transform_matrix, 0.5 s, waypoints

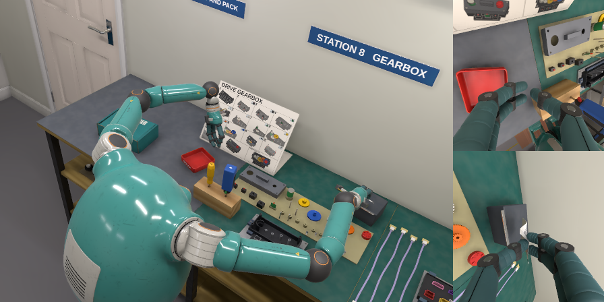R 768 -353 170, 86 5 -50, 50 4 86, 0, tips 0 -8 145, 12 5 147, -12 4 146. L 550 249 144, -10 -39 -92, -10 -91 40, 4, tips 0 11 145, 12 -10 147, -12 -10 147. Base. Camera -428 -732 1273, 56 52 -64, 73 -67 9
right matrix: -0.064 0.503 0.862 0.768 0.998 0.037 0.052 -0.353 -0.006 0.863 -0.504 0.170; gripper: 0.000; thumb: 0.000 -0.008 0.145; index: 0.012 0.005 0.147; middle: -0.012 0.004 0.146
left matrix: 0.990 -0.100 -0.099 0.550 -0.131 -0.913 -0.387 0.249 -0.051 0.396 -0.917 0.144; gripper: 0.004; thumb: 0.000 0.011 0.145; index: 0.012 -0.010 0.147; middle: -0.012 -0.010 0.147
base: 0.000 0.000 0.000

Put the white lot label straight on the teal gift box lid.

right matrix: -0.064 0.502 0.862 0.715 0.998 0.038 0.052 -0.329 -0.006 0.864 -0.504 0.240; thumb: 0.000 0.002 0.140; index: 0.012 -0.005 0.142; middle: -0.012 -0.003 0.143
left matrix: 0.990 -0.100 -0.099 0.550 -0.131 -0.913 -0.388 0.249 -0.051 0.397 -0.917 0.145
